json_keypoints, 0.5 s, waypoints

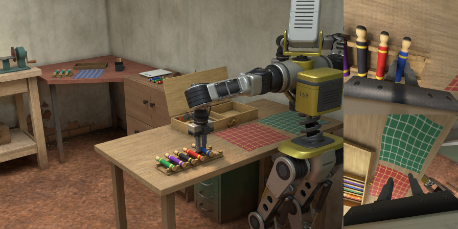R 358 -199 241, 0 0 -100, -77 -64 0, 40. L 262 366 46, 0 0 -100, 8 -100 0, 20. Base. Camera -1274 1376 833, 83 -46 -32, -50 -87 -4
{"right": {"points": [357.8, -198.7, 361.3, 380.9, -180.0, 241.2, 334.8, -218.4, 241.4]}, "left": {"points": [262.4, 365.8, 165.6, 264.0, 345.6, 45.6, 260.7, 385.5, 45.5]}, "base": [0.0, 0.0, 0.000]}

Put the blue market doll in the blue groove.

{"right": {"points": [357.4, -198.7, 362.3, 380.4, -179.9, 242.2, 334.6, -218.7, 242.3]}, "left": {"points": [315.7, 326.4, 223.6, 316.4, 311.4, 103.6, 314.0, 341.4, 103.6]}, "base": [-0.5, -0.1, 0.000]}
